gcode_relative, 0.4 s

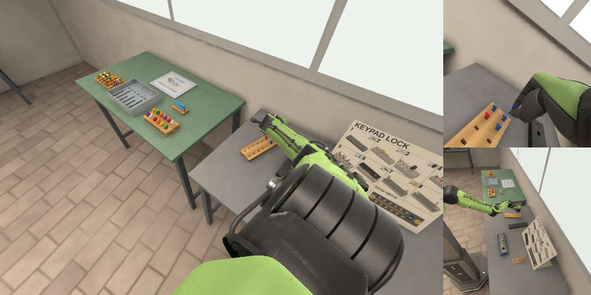R 363 -717 109, 2 -22 -98, 4 -98 22, 0, tips 15 40 124, 16 54 125, 7 44 65, -10 42 58. Base. Head -46 52. Camera 102 -55 805, 43 -45 -78, -72 -70 0

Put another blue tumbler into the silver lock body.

G91 G1 X6.1 Y2.5 Z17.9 A-4.2 B2.2 C15.2 S0.0
